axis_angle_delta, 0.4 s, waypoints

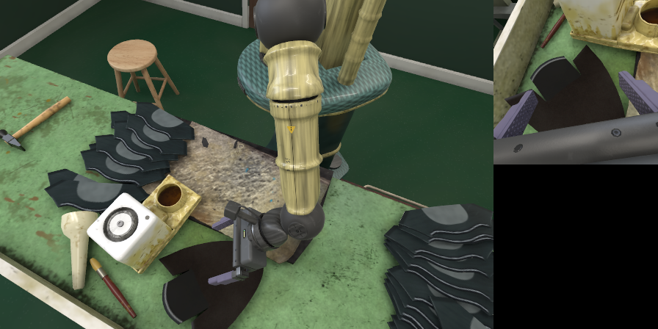R 405 456 144, 70 -18 -69, -33 -94 -8, 110. Camera 406 645 758, -19 -52 -84, -94 34 0

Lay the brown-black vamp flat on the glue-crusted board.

position: 1.3 2.5 -7.5; rotation: -0.42 -0.35 0.84 13.2
